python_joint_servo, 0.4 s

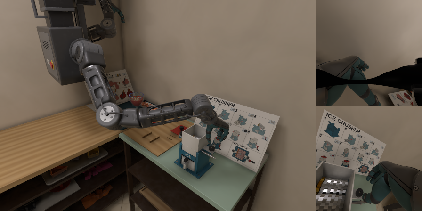R joints -15 46 47 82 58 -68 -20, 371 -744 1065, 3 3 -100, 94 -33 2, 38, tips 15 21 124, 24 74 125, 6 73 125, -10 41 66. L joints 104 -20 53 87 -64 -115 -54, 532 393 1544, 0 0 -100, -100 0 0, 96, tips 15 12 123, 21 -106 124, 4 -106 125, -13 -107 122. Torso joints 616. Base. Camera -262 -1113 1551, 57 70 -42, 77 -63 0
right.servo_j([-0.269, 0.797, 0.823, 1.426, 1.005, -1.183, -0.352])
right.gripper.move(0.038)
right.move_thumb(0.015, 0.021, 0.124)
right.move_index(0.024, 0.074, 0.125)
right.move_middle(0.006, 0.073, 0.125)
right.move_ring(-0.010, 0.041, 0.066)
left.servo_j([1.807, -0.343, 0.923, 1.519, -1.115, -2.012, -0.944])
left.gripper.move(0.096)
left.move_thumb(0.015, 0.012, 0.123)
left.move_index(0.021, -0.106, 0.124)
left.move_middle(0.004, -0.106, 0.125)
left.move_ring(-0.013, -0.107, 0.122)
torso.move(0.616)
base.move(0.000, 0.000, 0.000)

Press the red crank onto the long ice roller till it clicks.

right.servo_j([-0.267, 0.824, 0.844, 1.438, 1.015, -1.223, -0.335])
right.gripper.move(0.037)
right.move_thumb(0.014, 0.020, 0.124)
right.move_index(0.024, 0.073, 0.125)
right.move_middle(0.007, 0.074, 0.125)
right.move_ring(-0.010, 0.040, 0.065)
